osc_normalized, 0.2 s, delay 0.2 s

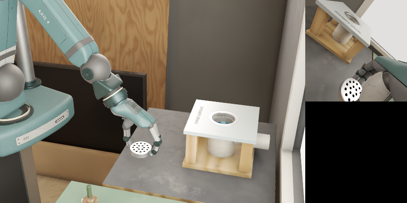R 485 80 57, 0 0 -100, 99 15 0, 52, tips 16 12 124, 21 80 125, 4 80 125. Camera 997 -630 645, -49 74 -46, 83 55 0

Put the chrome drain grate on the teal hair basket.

[0.144, 0.154, 0.176, -0.001, -0.003, 0.074, 0.22, 0.000, 0.000, 0.000, 0.000, 0.000, 0.000, 0.000, 0.000, 0.000]
